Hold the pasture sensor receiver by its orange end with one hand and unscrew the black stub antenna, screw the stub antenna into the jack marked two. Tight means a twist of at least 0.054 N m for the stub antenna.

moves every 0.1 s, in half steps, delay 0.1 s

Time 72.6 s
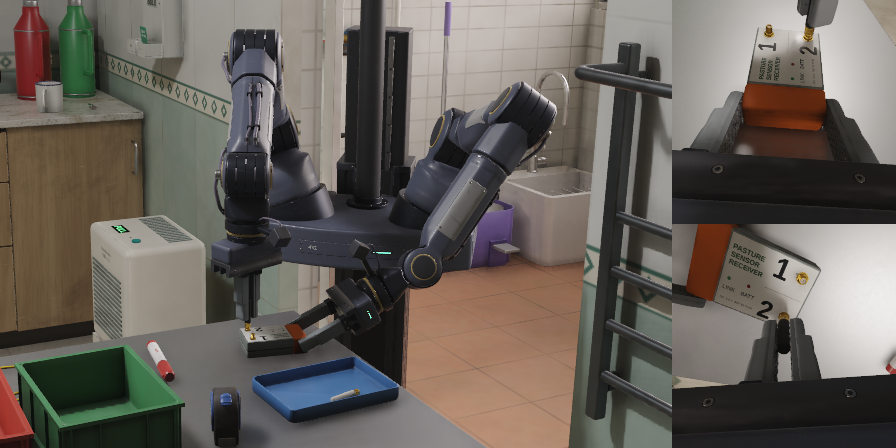C515 R472657668500600500430500428009e471561738 L492665669415544473470500595064e585580714

hold
hold
R502498501500500500536 L501500503497500501536
hold
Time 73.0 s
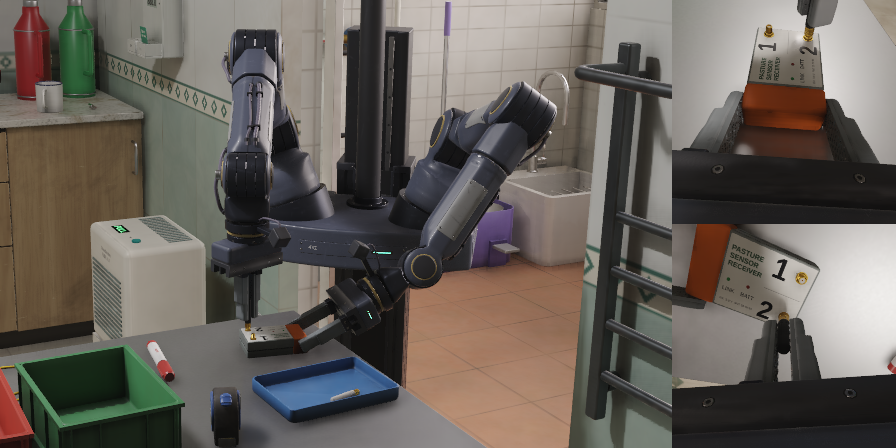C515 R472657668500600500430501429009e471561738 L492665669415544473470500595064e585580714

hold
L502498504500502500500
R502500504
hold
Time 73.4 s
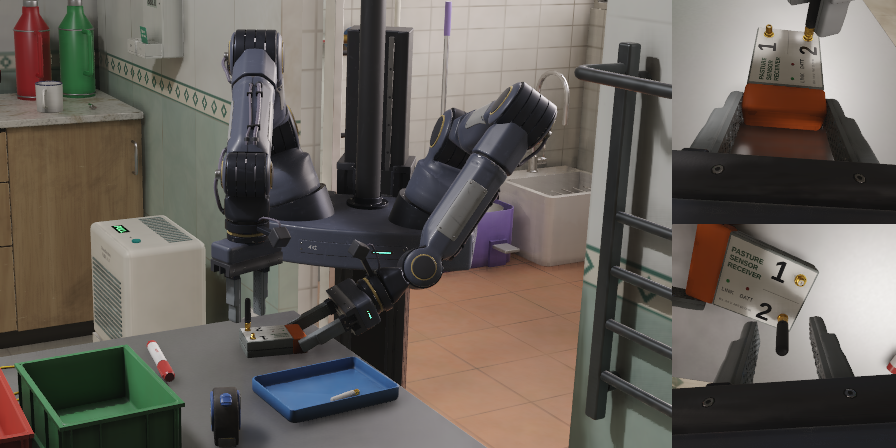C515 R472657668500600500430501429045e471561738 L492666669414544473470500595064e585580714

hold
hold
L502500501
hold
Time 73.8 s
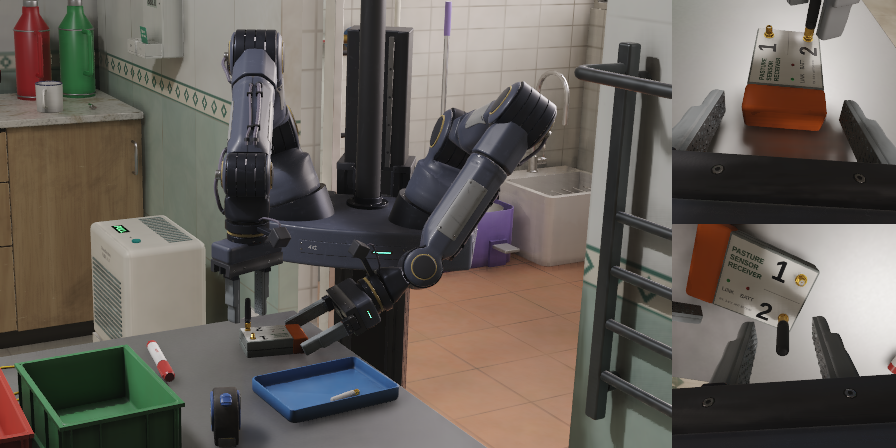C515 R472657668501600500430501429045e471561738 L492665669414544473470500595100e585580714

hold
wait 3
R502488501 L503494502
R502472501 L507486504
R501446503 L510472506
